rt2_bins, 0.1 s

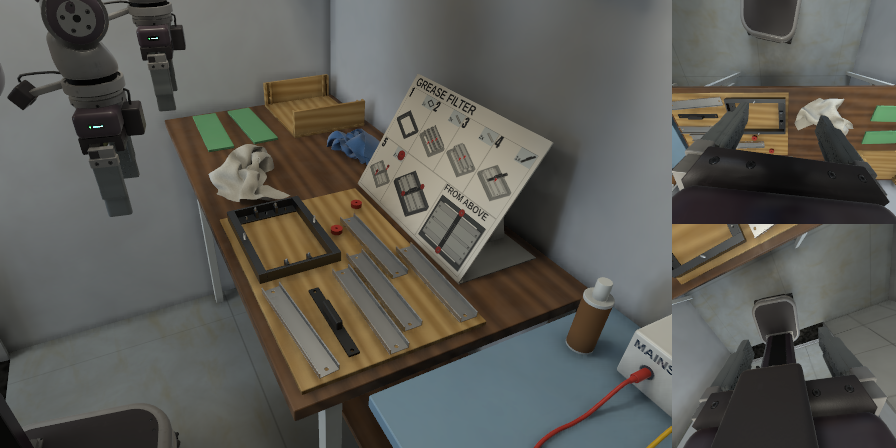R 322 -117 279, 1 0 -100, 0 -100 0, 94. L 376 162 311, 1 0 -100, 0 100 0, 94. Base. Camera 465 -751 613, 20 80 -56, 97 -24 0

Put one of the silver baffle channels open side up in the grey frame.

0 129 128 128 128 128 128 0 129 128 128 128 128 128 0 144 119 132
